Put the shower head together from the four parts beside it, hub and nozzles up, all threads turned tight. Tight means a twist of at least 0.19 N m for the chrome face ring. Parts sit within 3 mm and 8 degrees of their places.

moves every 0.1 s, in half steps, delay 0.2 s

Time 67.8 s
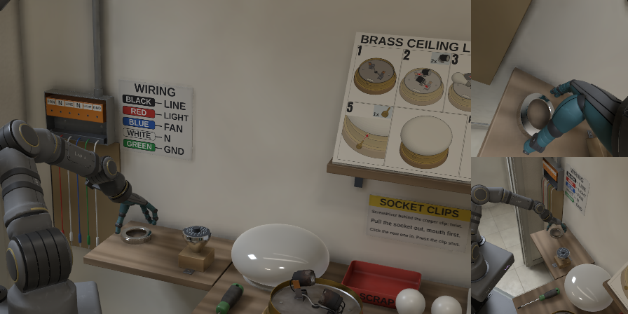C519 R439696662500600500576500565081t513485601i518592603m504594603e389614580

R503534499
R503530499
R501520498
hold
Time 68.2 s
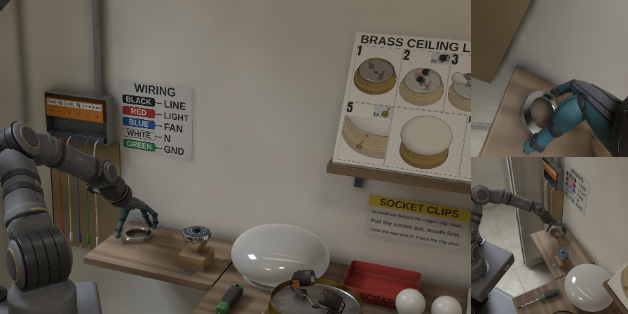C519 R439700662500600500576500565081t513485601i518592603m504594603e389616581

hold
hold
R503498499
hold
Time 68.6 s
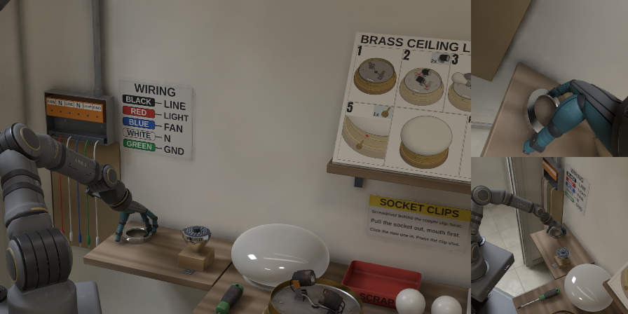C519 R439702662500600500576500565081t513485601i518592603m504594603e389617582

Rt502510503i500495502m500492502
Rt502513504i500496502m500491503
Rt502513503i500496501m500492502
Rt501509502i500497501
Rt501506500i500496501
Rt501506500i500491502m500498500
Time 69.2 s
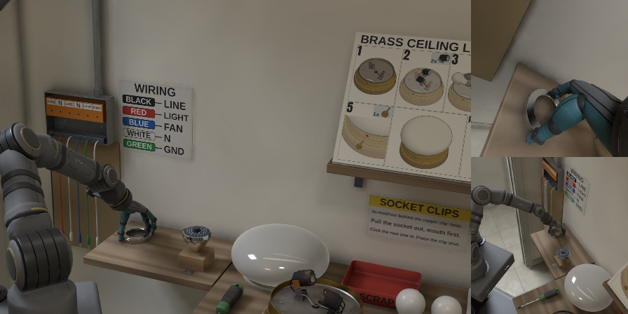C519 R439702662500600500576500565080t514495604i518588604m504586605e389617582

Rt501507500m499497500
Rt501511500i500489502m499496500
Rt501511501i500489503m499496500
Ri500491503
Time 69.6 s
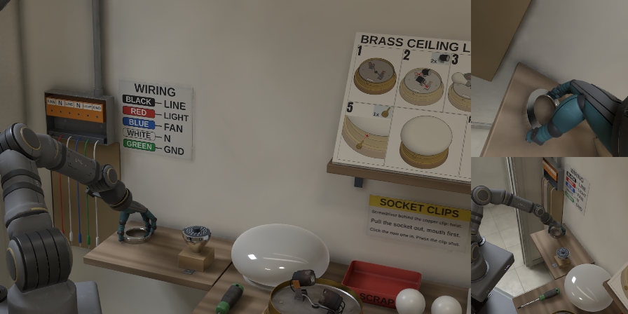C519 R439702662500600500576500565077t515496604i518586605m503585605e389617582

hold
hold
hold
hold
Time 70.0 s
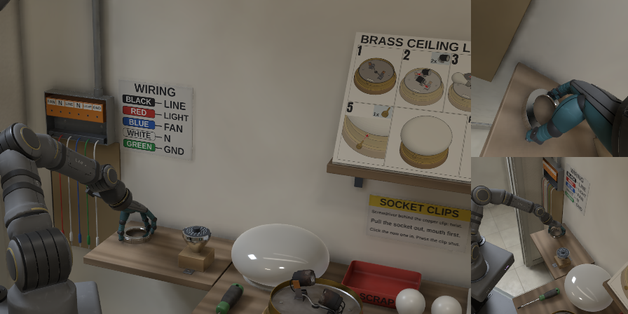C519 R439702662500600501576499565077t516496604i518587605m502585605e389617582

hold
R501494498
R501488498
R501480498
R503474499
R503478499
R503484499
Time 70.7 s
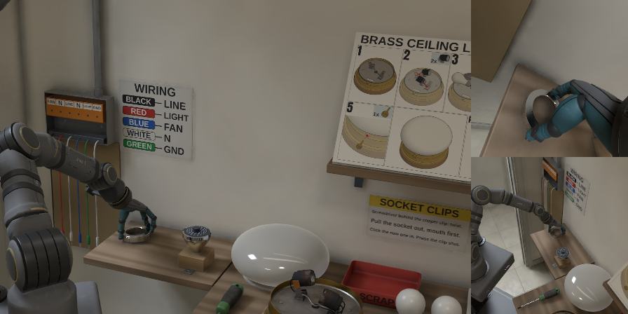C519 R439700662500600501576500565077t516497604i518587605m502585605e388616581

hold
hold
hold
hold
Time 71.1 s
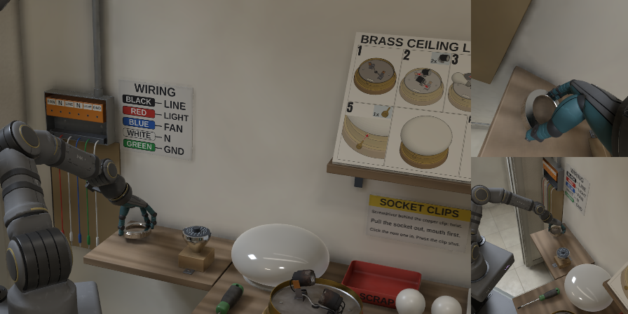C519 R439698662500600500576500565077t516497604i518587605m502585605e389615580

R521478483
R539458467
R563436448
R578426434
R588424428
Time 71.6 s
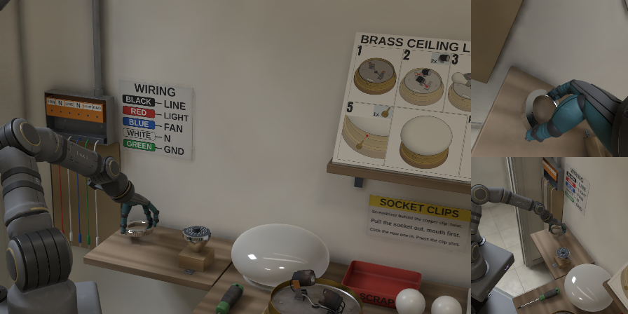C519 R442695660500600501576500565077t516497604i518587605m502585605e390613579

R592424423
R595428422
R596430420
R598434419
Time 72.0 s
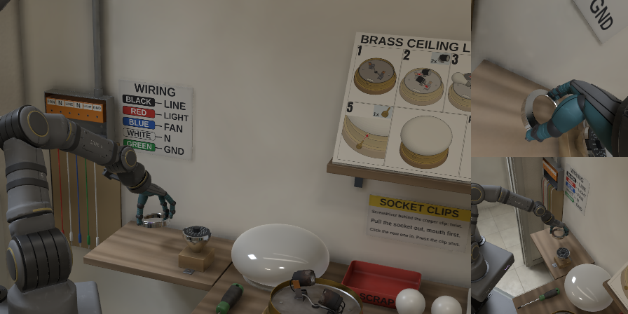C519 R455683649500600501576499565077t516497604i518587605m502585605e396604572

R599440418
R602450417498500499500
R601468418
R582496432
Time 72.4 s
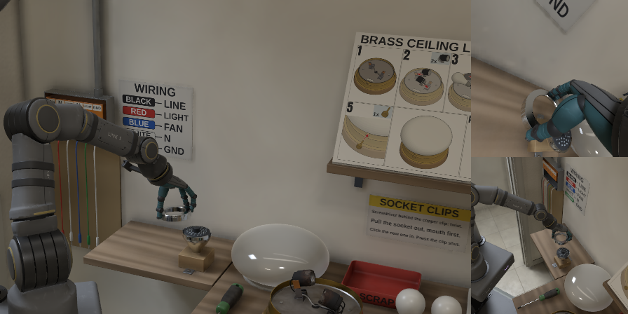C519 R469673638500600501576500565077t516497604i518587605m502585605e405597563

R559520452
R532526473
hold
hold
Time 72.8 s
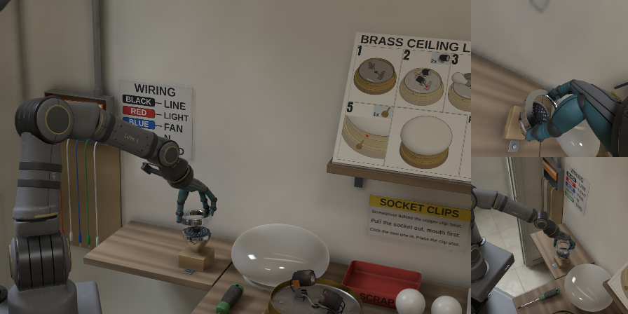C519 R481673628500600500575500566077t516497604i518587605m502585605e411594558

R503502497
hold
hold
R502510496512500503500
R501520494520500505500
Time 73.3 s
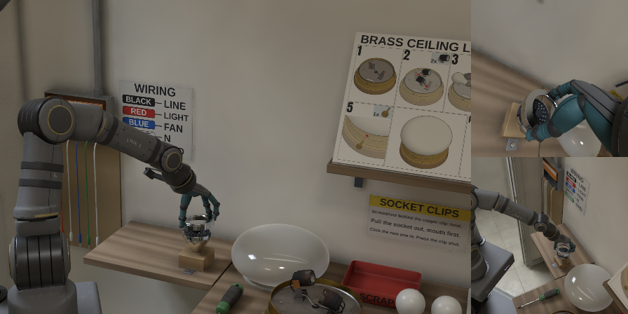C519 R482675627500600500576500565077t516497604i518587605m502585605e413595559

R501524494520500505500
R501522494
R502518496
R501516498
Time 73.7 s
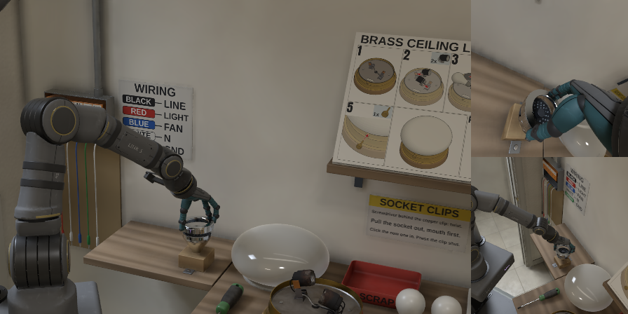C519 R482677627499600507576497565077t516497604i518587605m502585605e415594557

R501516498
R501514498499502502500
R501512498499516502500
R500510500499534502500
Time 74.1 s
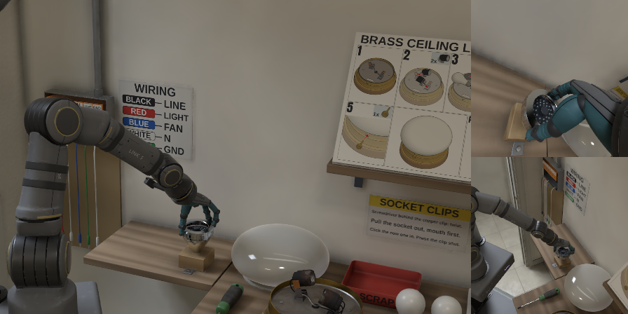C519 R482680626498600509576495565077t516497604i518587605m502585605e416594557

R498512499499564502500
R498508499498592499500i499500500m501501501e365574608
R497502501499616497500i498503499m502501501e345614627
R498496504500628496500i497502499m503500501
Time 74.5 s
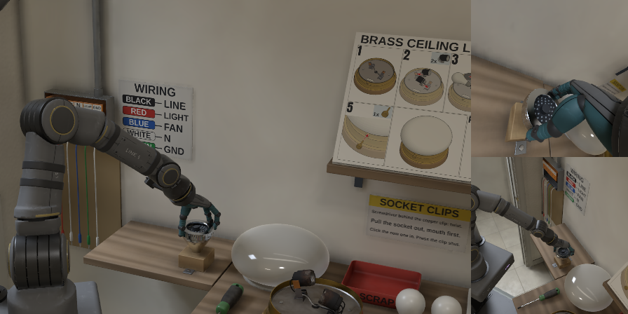C519 R482681626498600509584497555077t516497604i519588605m502585605e412596561

R500494504501634494500i496499500m503497501
R502496505501632494500m502495500
R501498503500602496500m500493499
R502500501500564496500
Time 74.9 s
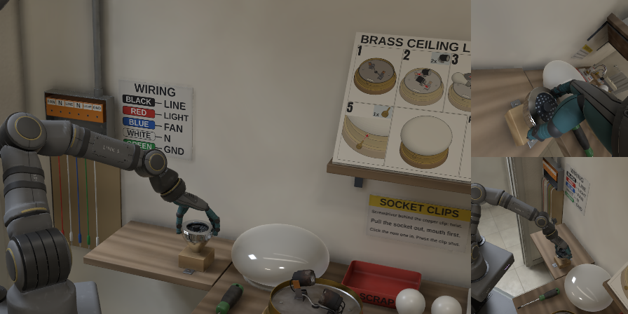C519 R481681626502600508600498498079t515498604i517593603m505588606e392613579

hold
Ri499499500m498498501
Rt499509500i498499500m497497501
Rm497496502
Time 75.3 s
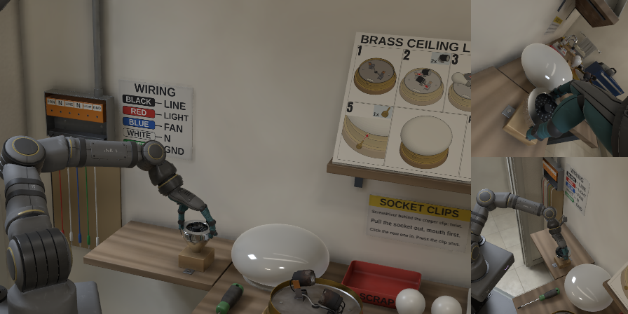C519 R481681627507600506590496456079t517498604i515592603m504586605e389626588

Rt499507500
Rt500502500i501500500m501499500
Rt500499500i501501500m502501499
Rt499498500i501502499m502502499
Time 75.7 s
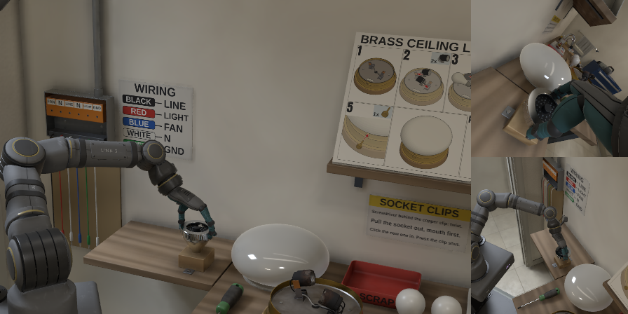C519 R481681627508600506589495455079t517498604i514592603m501586606e389627589

Rt499498500i501503498m501503499
Rt500499500i500504498m500503500
Rt500497500i500507496m500505498
Rt498488496i501511494m500508496
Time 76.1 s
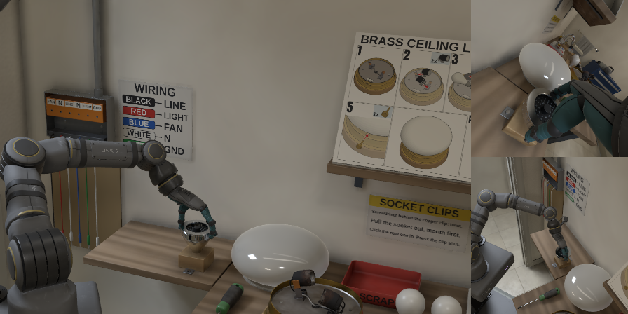C519 R482681627508600505589495455081t517494604i515592603m503588605e390627589

Rt496488495i502508495m500505497
Rt497492497i503504498m500502499
Rt498498499i502500500
Ri501499501
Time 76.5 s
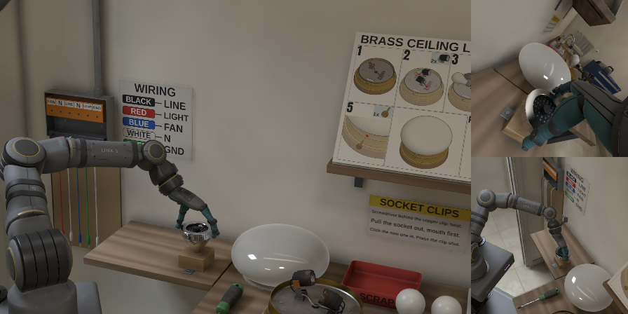C519 R482681627508600505589495455081t515485601i515598600m503595602e390627589

Ri501500500
Rt500501499i501500499
Rt500501500i500498500
hold
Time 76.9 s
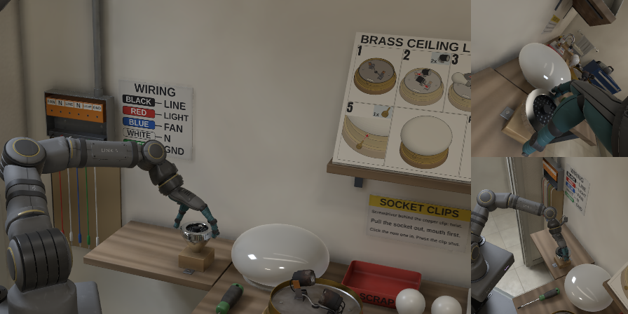C519 R482681627508600506589495455081t513483601i517596601m503595602e390627589

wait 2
R503500499499500502500
R504498500494500508500
R506498501490500517500
R508498501490500517500
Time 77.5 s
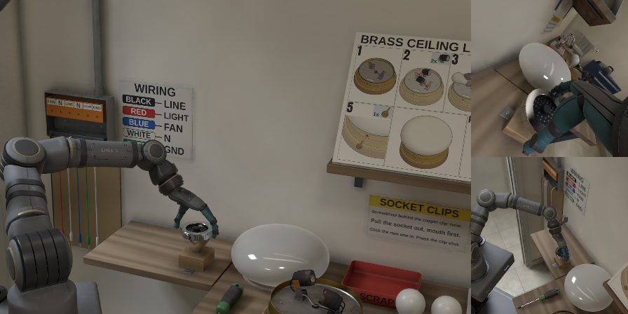C519 R482681627508600505589496455081t513484601i517594601m503595602e390627589

R506498501
hold
hold
hold
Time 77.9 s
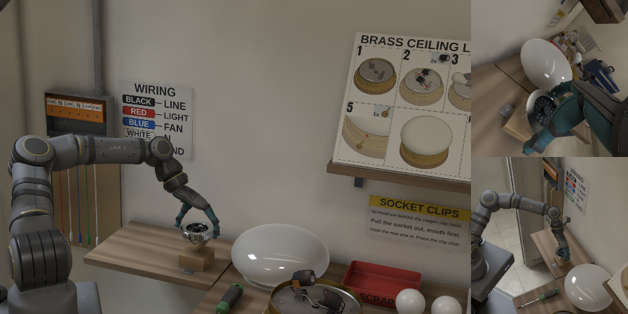C519 R482681627500600501589500455081t513484601i517594601m503595602e394626590

R516496503494500489500
R532492508488500477500
R554488522483500466500
R570484530479500460500
R585482521478500457500e542558532
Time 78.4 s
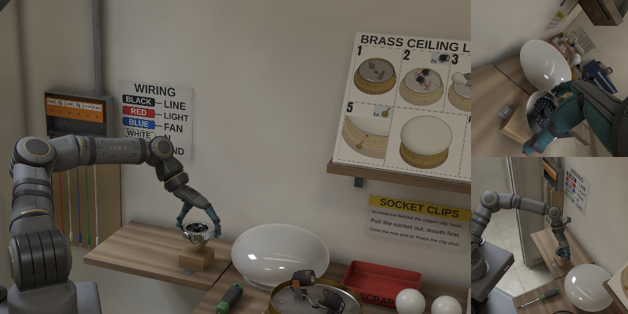C519 R484680627504600498589496455081t513484601i517594601m503595602e395628591

R597482494479502460500e546534521
R588486446485500469500t498504501e525502507
R566492403491500481500t495505501e495476491
R513496380t493505501e447466476
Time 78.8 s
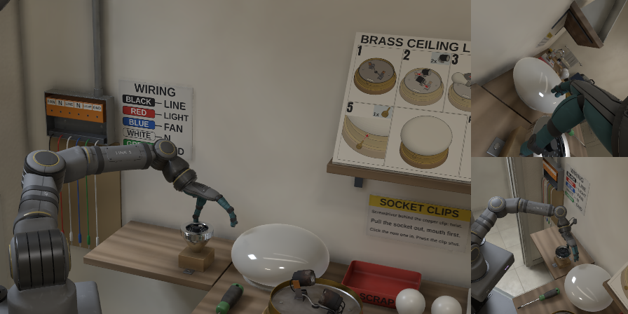C519 R495678631524596487586473456081t517481599i517594601m503595602e400636596

R455500381e412462462
R402502425t488497499
R377502481t489491497
R392504550t494488496
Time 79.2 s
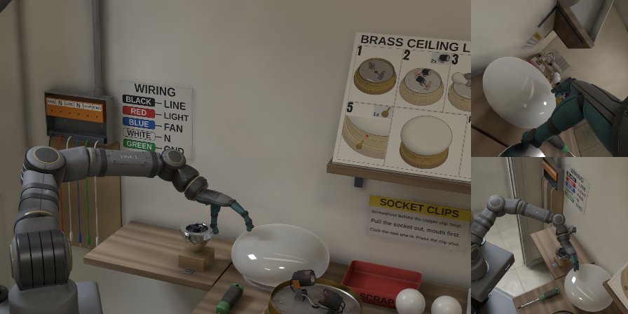C519 R502677616532593484583464456081t518493603i517594601m503595602e396632594

R429502599t500486495
R494502616t505489496
R552504607t509494499
R601504557t510499501
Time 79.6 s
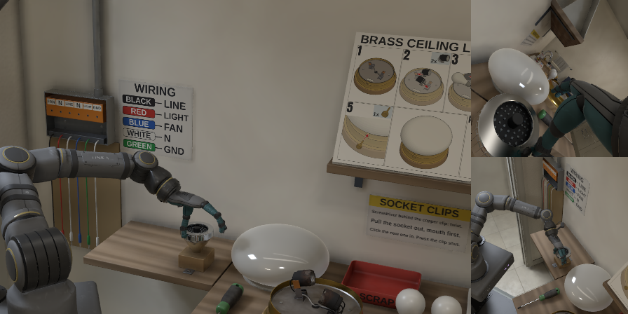C519 R486677617533593484583464458081t500485599i517594601m503595602e384632589

R626504498t509501502
R608504431t504504502
R565504387t499505502
R494502379t497505501
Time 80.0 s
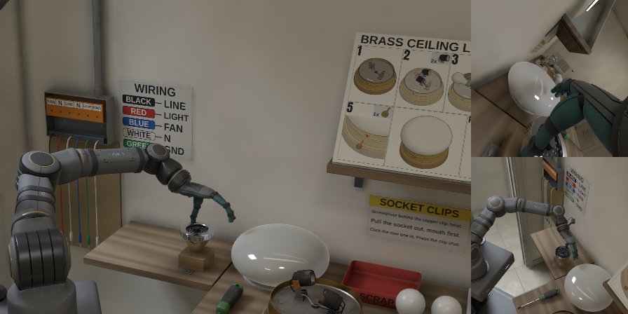C519 R495677631532593484583464457081t516478598i517594601m503595602e398636595

R434502393t491504501
R390502448t487498499
R375504509t485490497
R401504574t491485495
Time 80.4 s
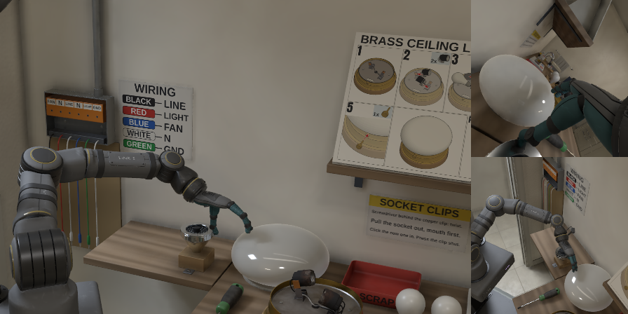C519 R501677615532593484582464456081t524494602i517594601m503595602e395633593

R451504614t499482495
R520504617t505486496
R577504592t510493499
R615504533t511497500
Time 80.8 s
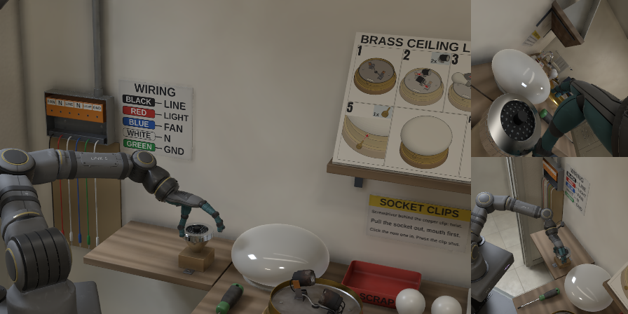C519 R485677619533593484583464458081t501484598i517594601m503595602e384634589

R623504470t508501501
R591504412t503504502e527478499
R538502379t496507502
R468502382t491508502
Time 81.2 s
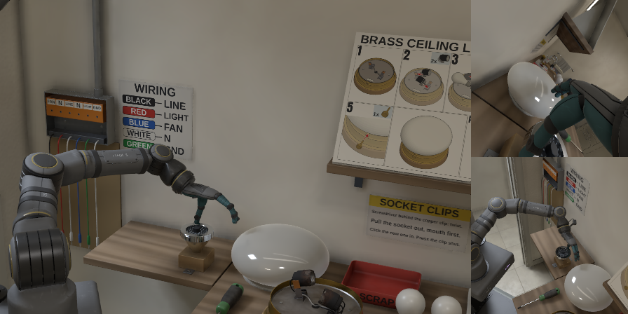C519 R497677630532593484583464457081t518475597i517594601m503595602e399637596

R412504407499496502500t485504501
R382510464505496513500t484496498
R382518517511496525500t490488496
R409522551517498536500t494485495
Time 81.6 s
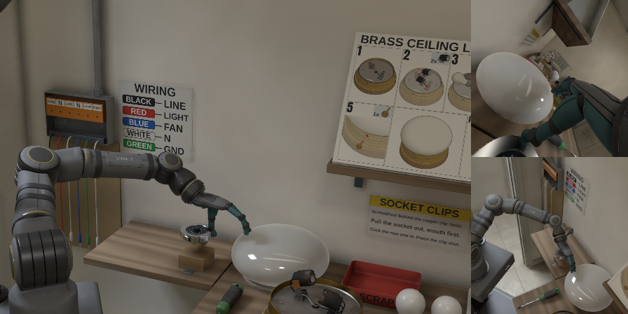C519 R500677613532593484582464456081t519495602i517594601m503595602e393632592

R442524564519500541500t499488496
R471522568520500542500t502490497
R494520566521502540500t503498501
R504512550516500532500t506502503
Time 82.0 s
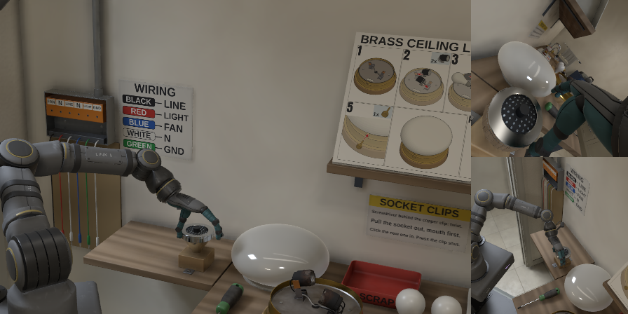C519 R484680618519598491587479456081t506483598i517594601m503595602e387626587

R506506531t506504503
Rt504503501
hold
Rt500501500
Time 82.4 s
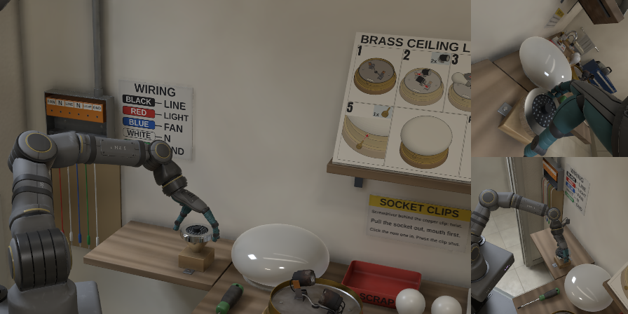C519 R482683626501600499589499454081t511482600i517594601m503595602e396623589

hold
hold
hold
R501500498
R501502498
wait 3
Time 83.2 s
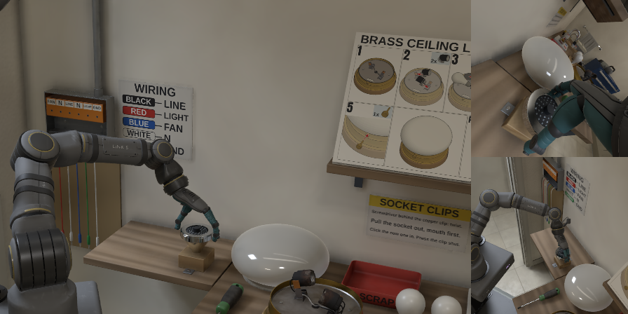C519 R482683627500600500589500455081t512484600i517594601m503595602e397623589

hold
R501496498500468500500t500504503i500496503m500496503
R501494498500434500500
R501494498500404500500t500505503i500495503m500495503
R501496498500398500500t500506502i500494502m500494501
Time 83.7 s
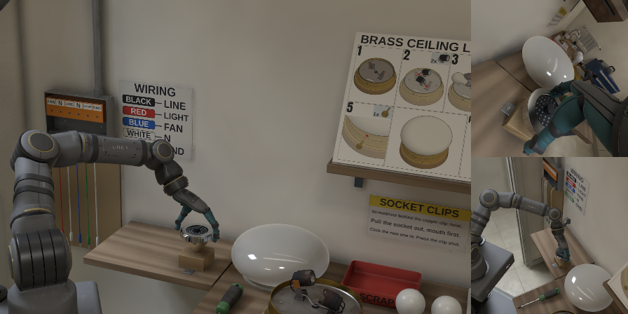C519 R482683627500600500590500456081t512485601i517594602m503594603e396622589

R501498498501422498500t500505502i500494502m500494500
R500500500501452498500t500505501i501500500
R498500499t500499500m500495500
R498500499500500500500m500495500
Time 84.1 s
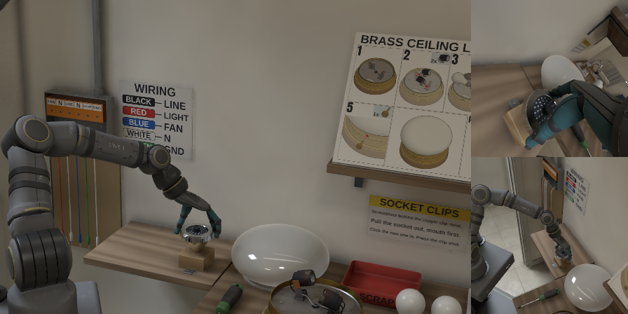C519 R482682627500600500600500503081t513490603i517588605m503587605e396611580

R501500498499540502500t500497499m500499500
R501500498499584502500t500512503i500494502m500498501e484572559
R501500498500620500500t500513503m500497501
R501500498500640500500m500497500
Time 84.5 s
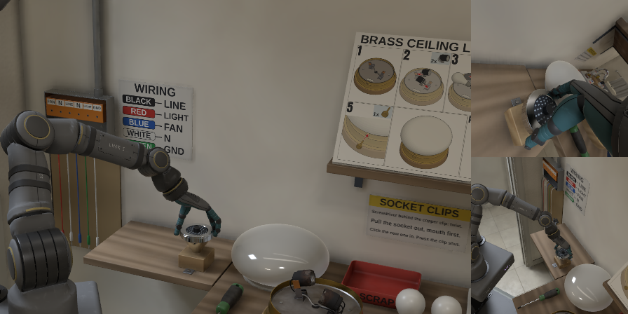C519 R482682627500600500600500508081t513490603i518589604m503584605e396609578

R502502496500646500500t502509502i499494502m500495500
R501502498500644500500t505510502i498493502
R501504498498618499500t506511502m500495500
R500504496498586499500t507513502i498492502
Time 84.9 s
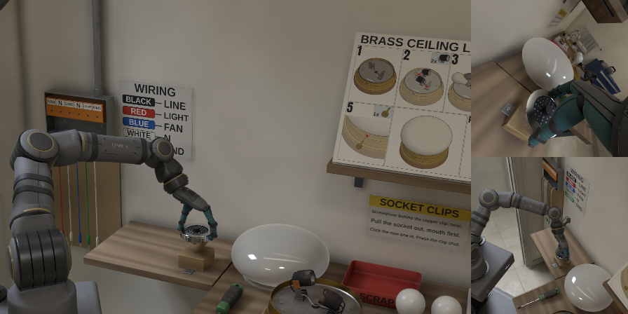C519 R482682627500600501585501447079t510494604i519587605m503585605e398624590

R500504496497552501500t505514502m500494500
Rt505515502i498491502
Rt506516502i498490502m500494500
Rt506517503m499493501
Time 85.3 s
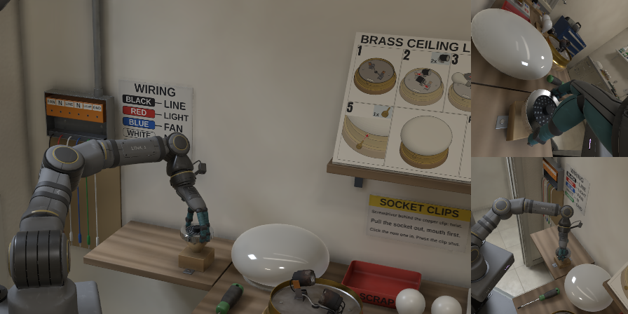C519 R482682627501600500547500412078t511495604i519586605m503584605e409633596

Rt507518503i498489503
Rt507520503m499492501
R501502498500504500500t507522502i498488502
R501502498500518500500
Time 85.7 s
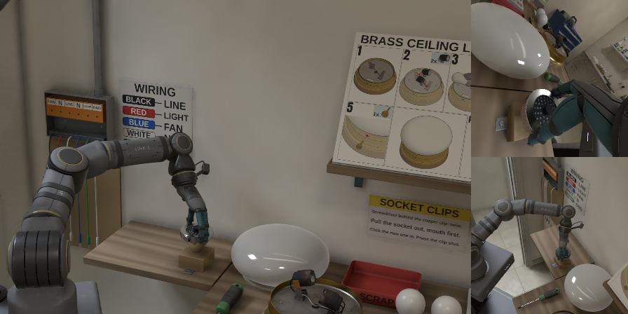C519 R482682627500600500543500410078t511494604i519585605m503583605e411634596

R501502498500530500500t507524502i498487503m500492500
R503502497500530500500t507524502i498486503m500491500
Rt507525502i498484503m500490500
Rt508526502i497483503
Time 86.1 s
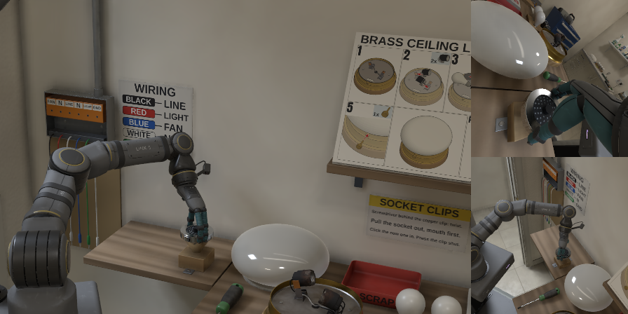C519 R482682627500600500538500408077t512495605i519586605m503584606e413635596

Rt510528502i497482503m499489500
Rt508530501
hold
Rt504522502i497487502m500492500
